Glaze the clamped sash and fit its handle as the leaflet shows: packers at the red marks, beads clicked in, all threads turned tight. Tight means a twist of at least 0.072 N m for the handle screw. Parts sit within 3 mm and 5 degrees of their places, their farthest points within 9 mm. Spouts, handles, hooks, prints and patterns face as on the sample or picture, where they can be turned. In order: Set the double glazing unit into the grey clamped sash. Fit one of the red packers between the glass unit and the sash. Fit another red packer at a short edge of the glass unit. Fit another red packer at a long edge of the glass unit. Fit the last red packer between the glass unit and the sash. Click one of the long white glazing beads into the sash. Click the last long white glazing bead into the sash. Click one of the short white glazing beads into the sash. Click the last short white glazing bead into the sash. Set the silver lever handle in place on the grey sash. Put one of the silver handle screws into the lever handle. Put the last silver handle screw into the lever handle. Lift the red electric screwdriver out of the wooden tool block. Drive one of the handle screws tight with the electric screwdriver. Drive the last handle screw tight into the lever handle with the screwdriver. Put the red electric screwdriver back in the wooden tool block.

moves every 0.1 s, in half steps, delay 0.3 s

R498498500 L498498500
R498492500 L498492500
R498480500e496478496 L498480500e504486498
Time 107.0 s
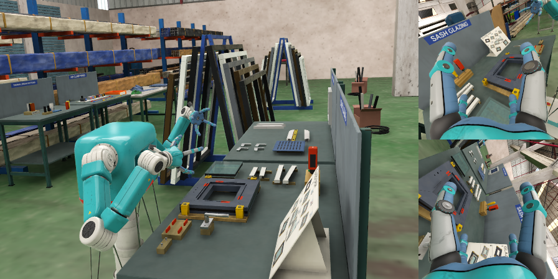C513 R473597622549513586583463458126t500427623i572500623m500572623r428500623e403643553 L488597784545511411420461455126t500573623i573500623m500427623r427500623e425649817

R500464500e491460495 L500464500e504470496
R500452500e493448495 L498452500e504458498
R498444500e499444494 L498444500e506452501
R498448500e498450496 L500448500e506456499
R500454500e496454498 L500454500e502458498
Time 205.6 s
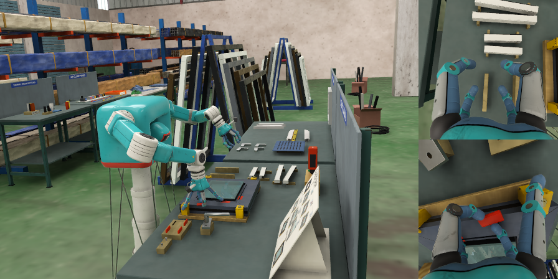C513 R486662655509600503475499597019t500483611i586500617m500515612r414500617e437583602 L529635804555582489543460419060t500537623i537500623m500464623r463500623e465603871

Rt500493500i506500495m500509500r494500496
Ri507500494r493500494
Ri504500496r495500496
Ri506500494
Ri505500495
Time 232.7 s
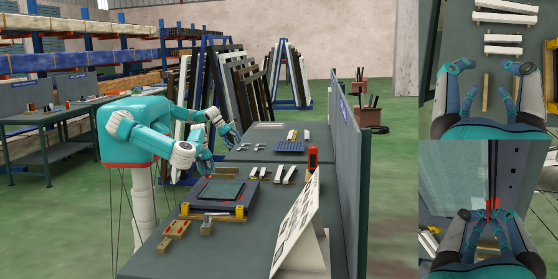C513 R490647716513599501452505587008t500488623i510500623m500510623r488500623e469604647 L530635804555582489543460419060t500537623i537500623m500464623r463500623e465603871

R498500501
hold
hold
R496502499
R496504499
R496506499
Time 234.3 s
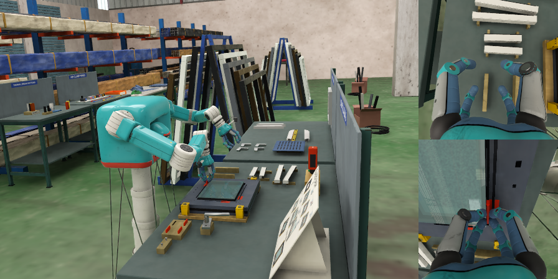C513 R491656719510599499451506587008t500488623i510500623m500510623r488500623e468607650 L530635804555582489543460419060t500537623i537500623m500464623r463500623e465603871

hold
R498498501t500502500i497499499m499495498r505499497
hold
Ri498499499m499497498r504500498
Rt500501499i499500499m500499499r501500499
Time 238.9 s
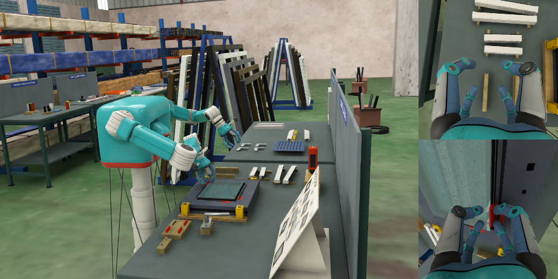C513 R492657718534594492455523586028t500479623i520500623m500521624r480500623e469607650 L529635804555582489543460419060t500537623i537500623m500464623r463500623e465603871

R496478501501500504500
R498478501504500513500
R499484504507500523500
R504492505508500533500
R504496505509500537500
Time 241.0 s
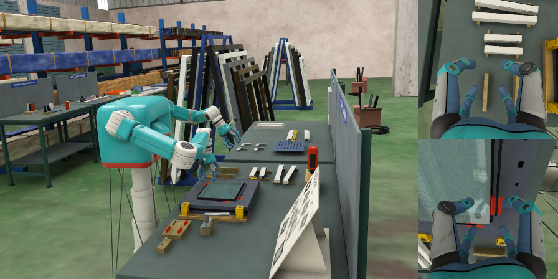C513 R493653718508600499451504587068t500459623i541500623m500541624r459500623e469605650 L530635804555582489543460419060t500537623i537500623m500464623r463500623e465603871

R503498497497500490500
R503498497497500490500
R503498497498500492500
R503498495498500492500
R505498494497500490500
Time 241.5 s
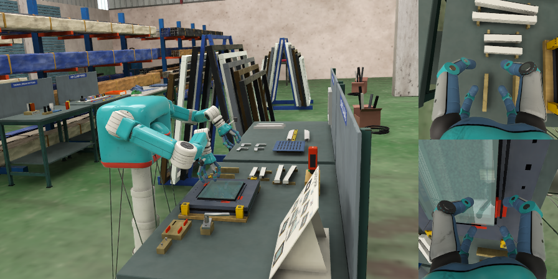C513 R495653717515599497452510587069t500459623i541500623m500541624r459500623e469605649 L529635804555582489543460419060t500537623i537500623m500464623r463500623e465603871

R505500496497500490500
R503500497500500492500
R501506498
R499510498499500498500
R500512500
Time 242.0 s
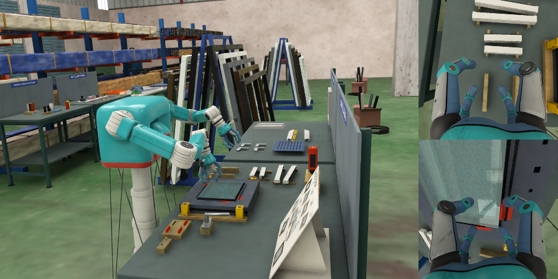C513 R497654716523597495453515587069t500459623i541500623m500541624r459500623e469604648 L529635804555582489543460419060t500537623i537500623m500464623r463500623e465603871

R498512501
R499508502
R499502504
R499500504
R499498504
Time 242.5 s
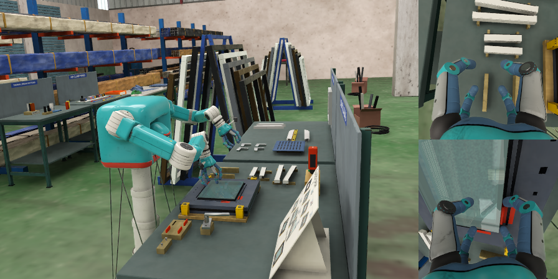C513 R497657716524597495453516587069t500459623i541500623m500541624r459500623e469605648 L530635804555582489543460419060t500537623i537500623m500464623r463500623e465603871

R499498504
R499496504
R499494502
R496492499
R491486498
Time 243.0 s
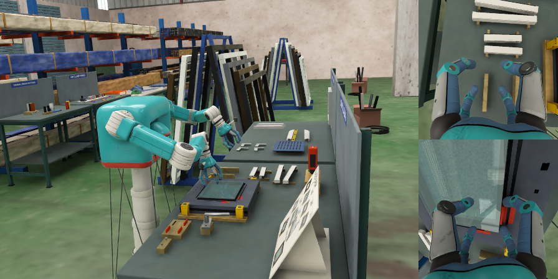C513 R497657717524597495453516587069t500459623i541500623m500541624r459500623e469606649 L529635804555582489543460419060t500537623i537500623m500464623r463500623e465603871

R485480500
R486480502
R490486501
R494490500
R496494501
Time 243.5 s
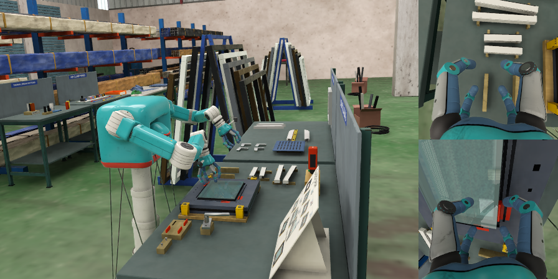C513 R495654717524597495453516587069t500459623i541500623m500541624r459500623e469605649 L530635804555582489543460419060t500537623i537500623m500464623r463500623e465603871

hold
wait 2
R496490495501500498500t500508500i492500500m500491500r508500500
R494482487505500494500t500501500i498500500m500498500r502500500
R490474466511498488500t500501500i498500500m500498500r502500500
R487466441516498483500t500505500i495500500m500494500r505500500
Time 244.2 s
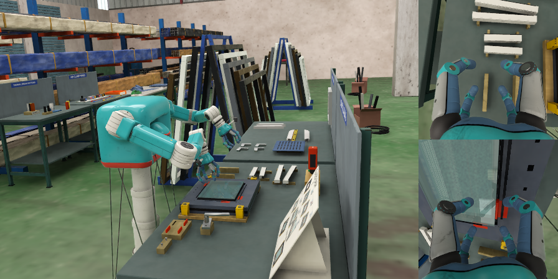C513 R494653717524597495453516587069t500459623i541500623m500541624r459500623e469605649 L529635804555582489543460419060t500537623i537500623m500464623r463500623e465603871

R485462415517498480500t500505500m500494500r505500500
R485462396514498483500t500505500r505500500
R486470383503500497500t500505500i495500500m500495500r505500500
R486478377495500510500t500502499i498500499m500497499r502500499
R482486376491500517500t500502499i498500499m500497499r502500499
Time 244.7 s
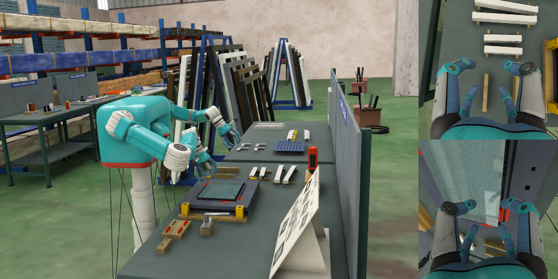C513 R492646705535593505454513588055t500465623i535500623m500534624r465500623e462602631 L530635804555582488543460419060t500537623i537500623m500464623r463500623e465603871

R473494376489502520500t500502500i498500500m500497499r502500500
R468498378489502520500
R462502380491500519500t500501500
R454510382493500517500m500501500
R448520388494500516500
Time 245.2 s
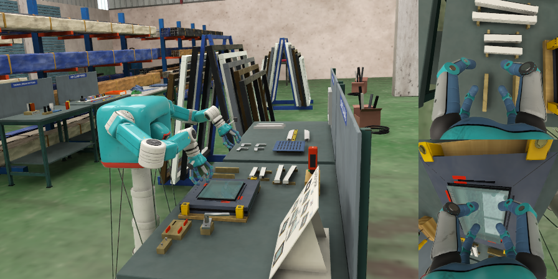C513 R487641673529596502453512587047t500469623i531500623m500529623r469500622e442589606 L530635804555582488543460419060t500537623i537500623m500464623r463500623e465603871

R449534398499500517500
R454544409504500520500
R464552427506500519500
R476552447505500515500
R487548471503500510500
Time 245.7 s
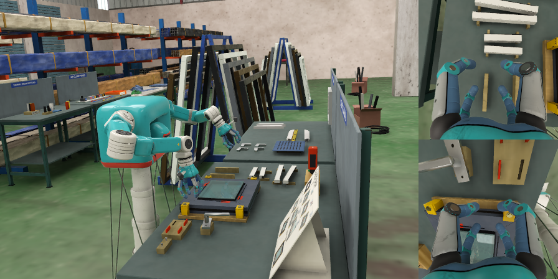C513 R475646642513599497451509587045t500470623i530500623m500529623r470500623e418577594 L529634804555582488543460419060t500537623i537500623m500464623r463500623e465603871

R495540489
R497526497501500502500
R498514499
R498506501
R501502502
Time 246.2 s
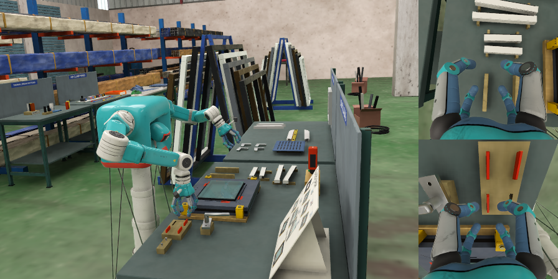C513 R469660630501600501451500587046t500470623i530500623m500530623r470500623e412579594 L529635804555582489543460419060t500537623i537500623m500464623r463500623e465603871

hold
hold
hold
R498504501t500504500i495500500m500496500r505500500
R498512501
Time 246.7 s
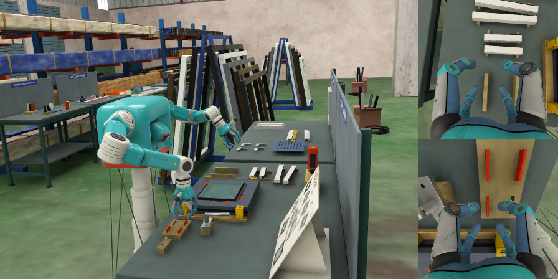C513 R469662630501600501451499587046t500470623i530500623m500530623r470500623e413580594 L529634804555582489543460419060t500537623i537500623m500464623r463500623e465603871

R498518501i495500500
R500520500t500504500i495500500m500496500r505500500
R500516500i495500500m500496500r505500500
R498510501499500498500t500504500i495500500m500496500r505500500
Rt500504500i495500500m500496500r505500500
Ri495500500m500496500r505500500
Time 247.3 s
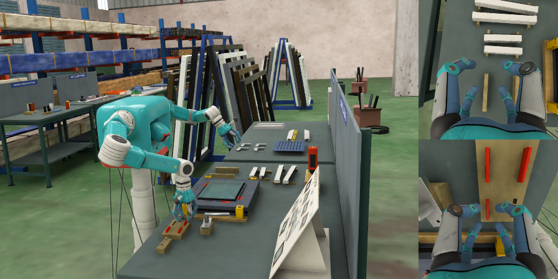C513 R469666630501600501451499587038t500475623i525500623m500526623r475500623e413583594 L529635804555582489543460419060t500537623i537500623m500464623r463500623e465603871

R500498500t500504500i495500500m500496500r505500500
Rt500504500i495500500m500496500r505500500
Ri495500500m500496500r505500500
Rt500504500i495500500m500496500r505500500
Rt500504501i494500500m500496501r505500500
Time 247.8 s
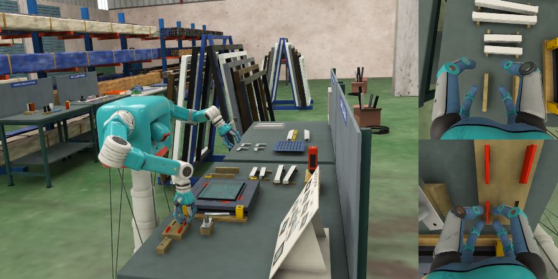C513 R469668630501600501451500587027t500480623i518500623m500520623r482500623e413584594 L529634804555582489543460419060t500537623i537500623m500464623r463500623e465603871

Ri494500500m500495501r505500500
Rt500504500i494500500m500495500r506500500
Rt500506499i499500499m500494499r501500499
Rt500506500i499500499m500493499
Rt500501499i496500498m500498499r504500498
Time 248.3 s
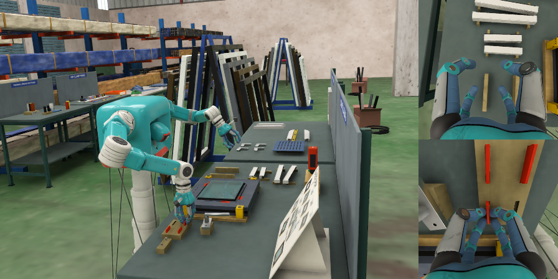C513 R469668630501600501451500587016t500486623i511500624m500515624r488500624e413584594 L529635804555582489543460419060t500537623i537500623m500464623r463500623e465603871

Rt500502498i491500496m500495497r509500497
R500494500
R500490500t500503498i493500497r507500497
R500482500
R498474501
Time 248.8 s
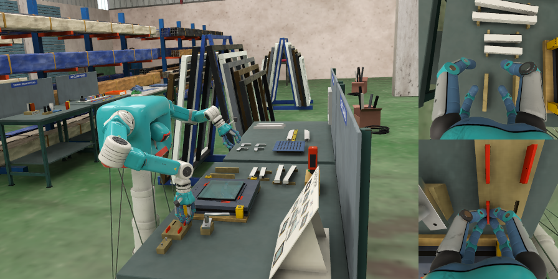C513 R469668630501600501451500587010t500488624i510500624m500511624r489500624e413584594 L529635804555582489543460419060t500537623i537500623m500464623r463500623e465603871

R499458502
R501442502500502500500
R509430508499512498500
R519424515498522492500
R535430527498538486500
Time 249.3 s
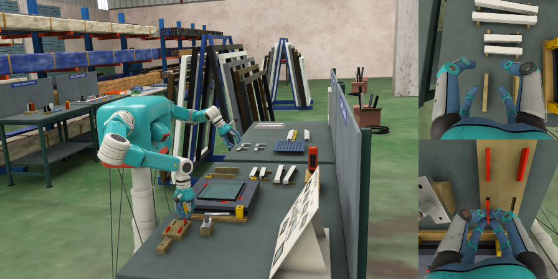C513 R469662630502600501451500587009t500488623i510500624m500511623r490500624e412581594 L529635804555582489543460419060t500537623i537500623m500464623r463500623e465603871

R549440538501552481500
R560456547504562478500
R566470551505568475500
R566484551510570476500
R566494551515572481500
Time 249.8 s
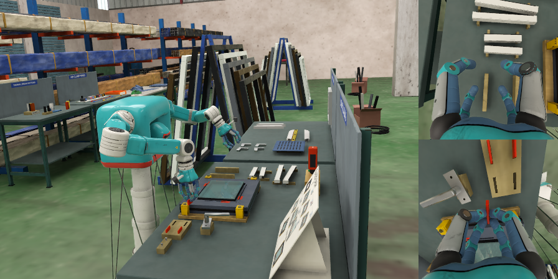C513 R477645635511599499476504597009t500488623i510500624m500511623r490500624e415575594 L529634804556582489543460419060t500537623i537500623m500464623r463500623e465603871

R567500551520570492500
R567504551523570501500
R565508549523568514500
R562512548523564522500
R554520542520556525500
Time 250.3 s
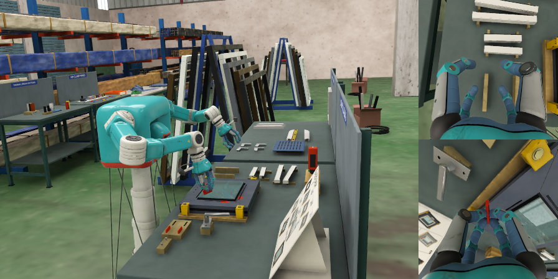C513 R495641649525597498539492592009t500488623i510500624m500511623r490500624e430585599 L529634804556582489543460419060t500537623i537500623m500464623r463500623e465603871

R543528533516546525500
R527532521510530518500
R514530512505516511500
R506522505
R501512502500502500500
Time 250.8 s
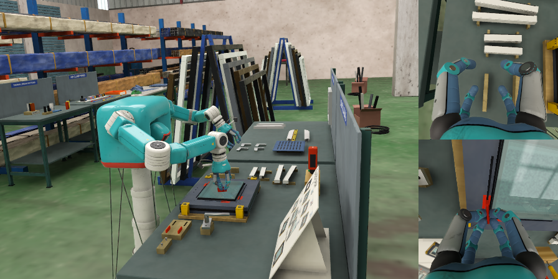C513 R510646661507599507582490556009t500488623i510500624m500511623r490500624e449595613 L530635804555582489543460419060t500537623i537500623m500464623r463500623e465603871

R498506499
Re499494498
hold
hold
hold
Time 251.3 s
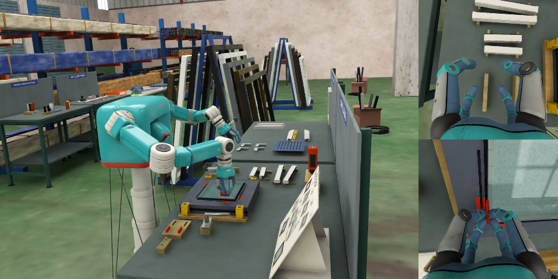C513 R513652662503600509587493549009t500488623i510500624m500511623r490500624e452598616 L530635804555582489543460419060t500537623i537500623m500464623r463500623e465603871

hold
R501500498504506499500
R503502495508510498500
R500504494
R497504497502502499500
R498506501
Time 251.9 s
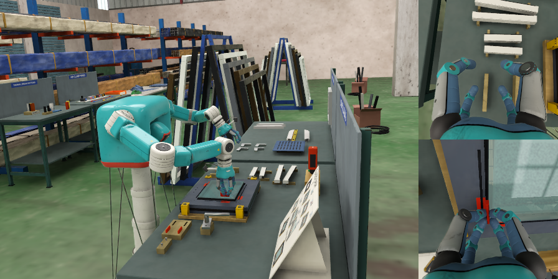C513 R513652662503600509587493549009t500488623i510500624m500511623r490500624e451597616 L530635804555582489543460419060t500537623i537500623m500464623r463500623e465603871

R499510502
R499510502
R499506502
R499504502
hold
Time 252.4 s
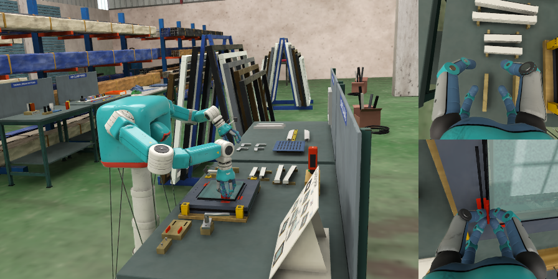C513 R513654661504599512589491545009t500488623i510500624m500511623r490500624e450599616 L530635804555582489543460419060t500537623i537500623m500464623r463500623e465603871

R498500501
R498500501
hold
Rt500504498i494499497r506499497
hold
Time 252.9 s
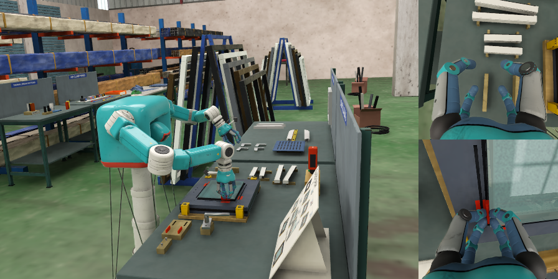C513 R513656662504599512589491545009t500488623i510500624m500511623r490500624e450600616 L530635804555582489543460419060t500537623i537500623m500464623r463500623e465603871

Ri494499497r506499497
Rt500502499i496499498m500497499r505499498
Rt500501500i498500500m500499500r502500500
Rt500499500i501500500m500501500r499500500
Rt500498500i502500500m500502500r498500500
Rt500496499i504500499m500503499r497500499
Rt500495500i505500500m500505500r496500500
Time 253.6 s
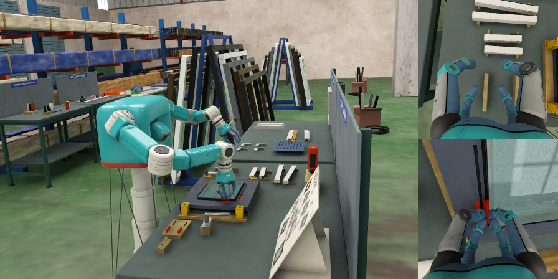C513 R513656662504599512589491545010t500488623i510500624m500512623r489500624e450600616 L529635804555582489543460419060t500537623i537500623m500464623r463500623e465603871

Rt500493500i509500500m500506500r492500499
Rt500497500i507500500r494500499
Rt500499500i504500500
Rm500501500
hold
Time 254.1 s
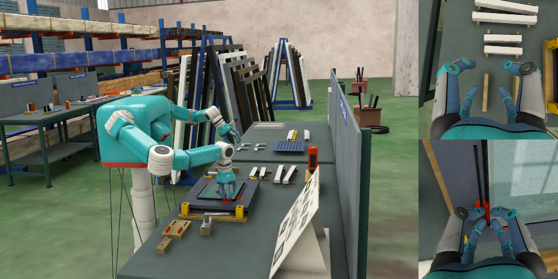C513 R513656662504599512589491545018t500483623i514500623m500515623r486500624e450600616 L530635804555582489543460419060t500537623i537500623m500464623r463500623e465603871

R500496500
R500494500496498501500
R499488502490496503500
R499484502487496504500
R501482504486496502500
R501486502488496502500
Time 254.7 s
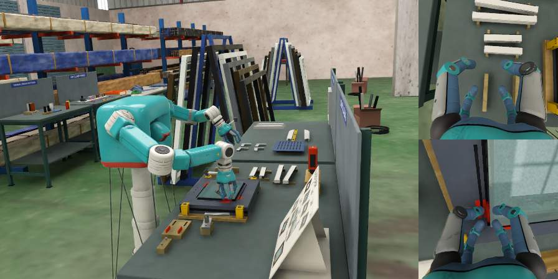C513 R513656662504599511589491545024t500481623i519500623m500519623r481500623e451600616 L529635804555582489543460419060t500537623i537500623m500464623r463500623e465603871

R499490502
R498494501496498501500
R498496501
hold
hold
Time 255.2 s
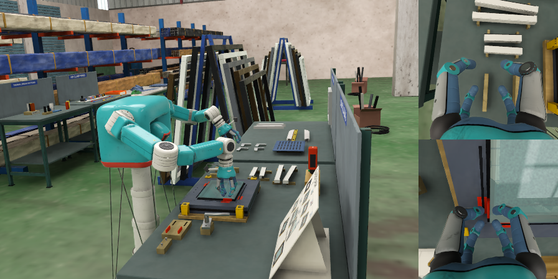C513 R513653662502600501587498549024t500481623i519500623m500519623r481500623e454597619 L530635804555582489543460419060t500537623i537500623m500464623r463500623e465603871

hold
R499496498508500498500t500498501i502500500m500502500r499500501
R499498498517500495500t500498501
R499500496529500491500t500498500r499500500
R497500497536500489500
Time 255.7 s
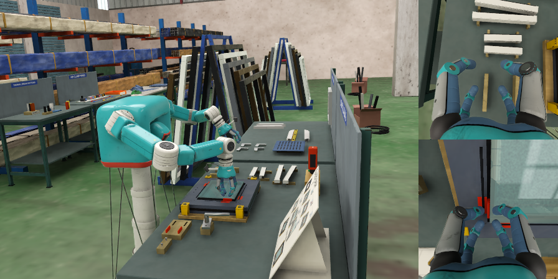C513 R513653662501600501587498549024t500481623i519500623m500519623r481500623e455597619 L530635804555582489543460419060t500537623i537500623m500464623r463500623e465603871

R499502496534500490500
R499504498529500493500
R500510500520500496500
R498516501
R498516501
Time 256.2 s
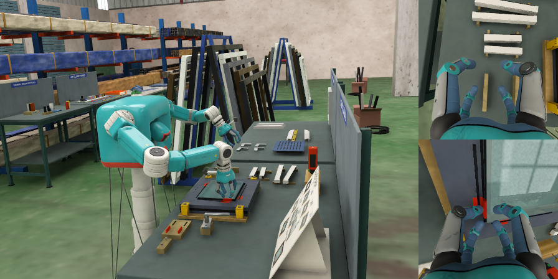C513 R514653662509596527586479546028t500479623i521500624m500521623r480500623e446600613 L529634804555582489543460419060t500537623i537500623m500464623r463500623e465603871

R499512502499500498500
R499506504
R499500504
hold
hold
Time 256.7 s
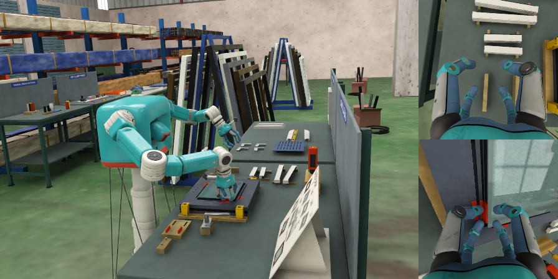C513 R514657662511594533586474545028t500479623i521500623m500521623r480500623e443604613 L529635804555582489543460419060t500537623i537500623m500464623r463500623e465603871

R498496499
R497490497
R497482497
R499476498496500501500
R500478500487500504500
R499484502477500507500
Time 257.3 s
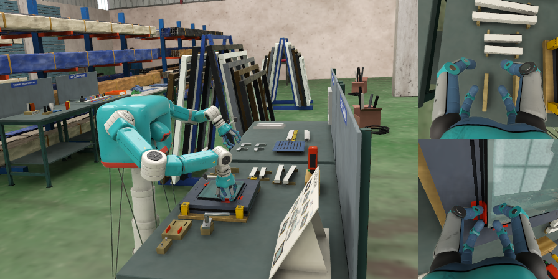C513 R514657662510594533586475545028t500479623i521500623m500521623r480500623e443604613 L529635804555582489543460419060t500537623i537500623m500464623r463500623e465603871

R497492505467500510500
R499494504463500509500
R499494502469500507500
R499496502479500506500
R498498501489500503500
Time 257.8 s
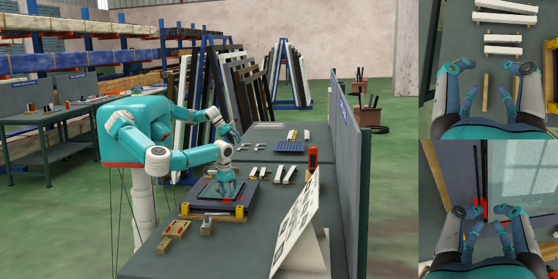C513 R513653662506598518587486548028t500479623i521500623m500521623r480500623e449599615 L529635804555582489543460419060t500537623i537500623m500464623r463500623e465603871

R498498501494500502500
hold
hold
R499498502502500499500t500496500i504500500m500504500r495500500
R499498504504500499500t500488500i513500500m500513500r487500500
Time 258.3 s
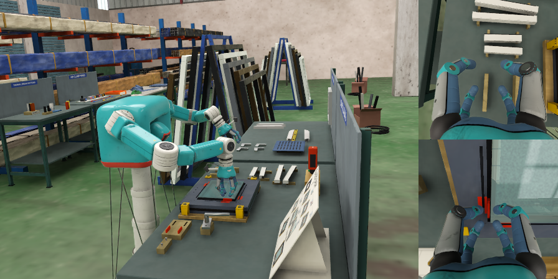C513 R513653662501600500587499549028t500479623i521500623m500521623r480500623e454597619 L530635804555582489543460419060t500537623i537500623m500464623r463500623e465603871

R499498504508500498500t500480500i520500500m500520500r480500500
R499498504508500498500
R499498504508500498500
R500498506510500497500
R500498506510500497500
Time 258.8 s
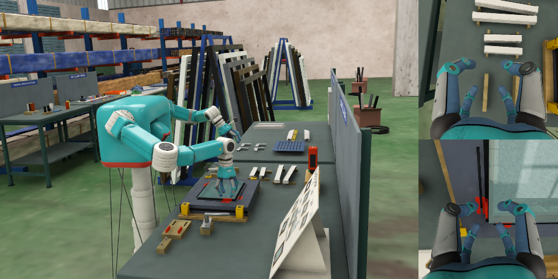C513 R513653663502600504587496549055t500465623i533500624m500533624r467500623e454598619 L530635804555582489543460419060t500537623i537500623m500464623r463500623e465603871

R500498506508500498500r499500500
R500498506508500498500
R500498506510500497500
R500498506510500497500
R500498506507500496500
